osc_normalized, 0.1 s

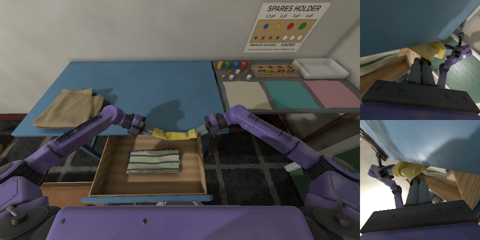R 436 -75 835, -20 86 -47, -37 -51 -78, 4. L 435 119 835, -19 -86 -47, 37 -51 77, 7. Base. Head 0 55. Camera 122 0 1399, 57 0 -82, 0 -100 0

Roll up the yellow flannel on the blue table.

[0.036, 0.000, -0.001, -0.005, -0.007, 0.002, 0.88, 0.036, -0.001, -0.001, 0.000, 0.000, 0.000, 0.89, 0.000, 0.000, 0.000, 0.000, 0.000]
